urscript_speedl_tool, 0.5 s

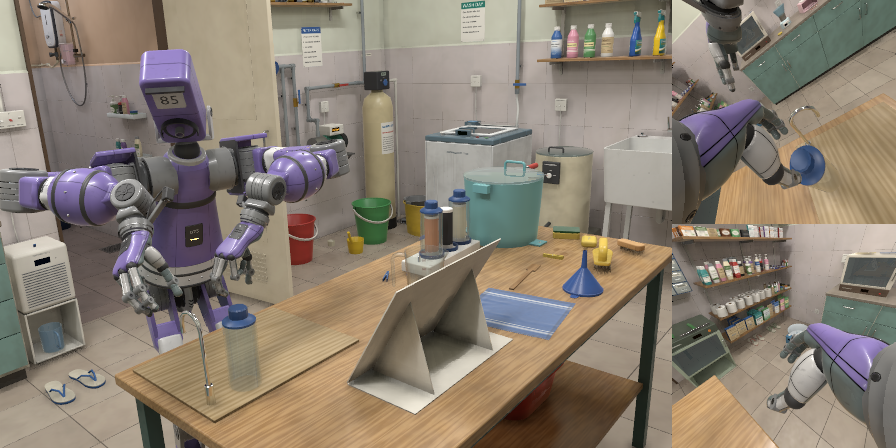R -337 422 1024, 54 82 -21, -36 0 -93, 63, tips 15 8 124, 24 86 125, 6 86 125, -10 40 66. L -247 489 1246, 0 100 0, 62 0 78, 62, tips 15 -8 124, 24 -85 125, 6 -85 125, -10 -40 66. Base. Camera 742, -2 28 96, 100 5 0

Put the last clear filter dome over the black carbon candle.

speedl(in_tool([0.000, 0.000, 0.000, 0.00, 0.00, 0.00]), a=5) # right
rq_move(87) # right
set_thumb([0.000, 0.000, 0.000]) # right
set_index([0.000, 0.000, 0.000]) # right
set_middle([0.000, 0.000, 0.000]) # right
set_ring([0.000, 0.000, 0.000]) # right
speedl(in_tool([-0.002, -0.002, 0.018, 0.00, 0.00, -0.02]), a=5) # left
rq_move(92) # left
set_thumb([0.000, 0.000, 0.000]) # left
set_index([0.000, 0.000, 0.000]) # left
set_middle([0.000, 0.000, 0.000]) # left
set_ring([0.000, 0.000, 0.000]) # left
set_base([0.000, 0.000, 0.000])
